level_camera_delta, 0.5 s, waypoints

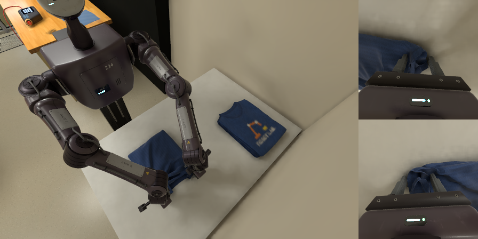R -88 923 138, -4 99 15, -65 -14 74, 63. L 63 924 258, -15 99 7, 64 15 -75, 57. Base. Camera 942, 0 84 54, 100 0 0

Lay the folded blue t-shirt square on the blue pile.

R494502506503499503485 L494502506504500503489 B499500500
